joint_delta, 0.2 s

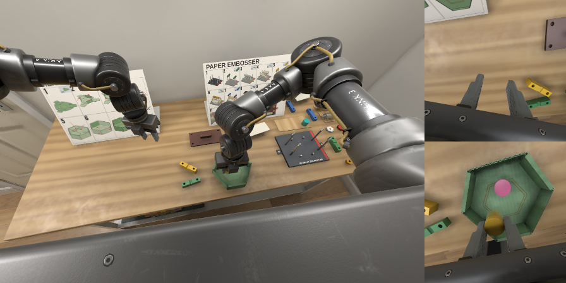R joints 86 11 -115 124 -70 -18 21, 352 -108 82, 0 0 -100, 0 -100 0, 30. L joints 97 24 -114 103 -68 1 150, 506 187 147, 0 0 -100, -31 -95 0, 40. Torso joints 862. Base. Camera 119 -10 684, 53 -7 -85, -14 -99 0

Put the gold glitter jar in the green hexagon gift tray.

R479501492477508484477496 L500499500499500501500500 B500500500
